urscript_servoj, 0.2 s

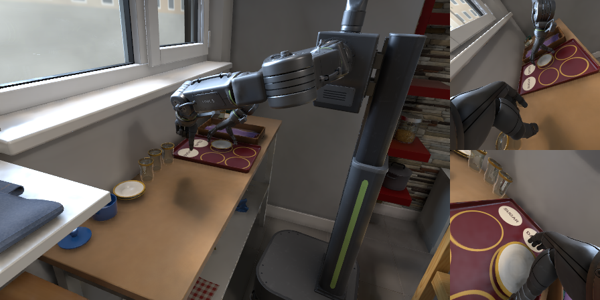R joints 75 11 -114 97 29 -61 95, 466 71 31, -1 4 -100, 95 31 1, 81, tips 13 -20 98, 18 99 98, 3 100 100, -11 99 97, -23 95 80. L joints 60 91 -78 107 114 -45 -51, 420 380 151, 0 -1 -100, -62 79 0, 21, tips 13 -16 105, 13 -63 106, 5 -37 63, -8 -34 55, -18 -33 50. Torso joints 746. Base. Camera -35 1045 514, 40 -81 -43, -88 -47 5
servoj([1.3010, 0.1941, -1.9837, 1.6866, 0.4976, -1.0596, 1.6566]) # right
rq_move(0) # right
set_thumb([0.013, -0.020, 0.098]) # right
set_index([0.018, 0.099, 0.098]) # right
set_middle([0.003, 0.100, 0.100]) # right
set_ring([-0.011, 0.099, 0.097]) # right
set_little([-0.023, 0.095, 0.080]) # right
servoj([1.0543, 1.5829, -1.3695, 1.8693, 1.9963, -0.7801, -0.8857]) # left
rq_move(189) # left
set_thumb([0.013, -0.016, 0.105]) # left
set_index([0.013, -0.063, 0.106]) # left
set_middle([0.005, -0.037, 0.063]) # left
set_ring([-0.008, -0.034, 0.055]) # left
set_little([-0.018, -0.033, 0.050]) # left
set_torso([0.746])
set_base([0.000, 0.000, 0.0000])

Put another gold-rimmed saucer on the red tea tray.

servoj([1.3515, 0.2181, -1.9641, 1.7495, 0.5455, -1.1187, 1.6390]) # right
set_thumb([0.013, -0.017, 0.099]) # right
set_index([0.018, 0.097, 0.099]) # right
set_middle([0.003, 0.097, 0.101]) # right
set_ring([-0.010, 0.098, 0.097]) # right
set_little([-0.024, 0.094, 0.081]) # right
rq_move(188) # left
set_middle([0.005, -0.037, 0.062]) # left
set_little([-0.017, -0.033, 0.050]) # left
set_base([0.000, 0.000, 0.0003])
